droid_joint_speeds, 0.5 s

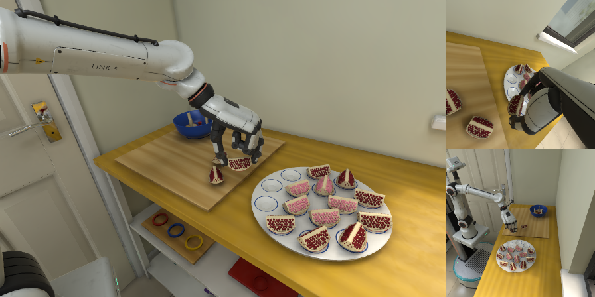R joints -20 -5 112 -50 61 47, 574 95 117, -1 0 -100, 88 -47 -1, 37, tips 21 27 177, 21 106 178, 9 64 89, -14 60 80, -31 59 73. Torso joints 333. Base. Camera 282 -365 452, 41 77 -48, 86 -51 -9

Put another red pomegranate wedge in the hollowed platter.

[0.57, 0.00, 0.23, 0.97, -0.81, -1.26, 0.84, 0.000, 0.000, 0.000, 0.000, 0.000, 0.000, 0.000, 0.000, 0.000, 0.000, 0.000, 0.000, 0.000, 0.000, 0.000, 0.000, 0.000, 0.000, 0.000]
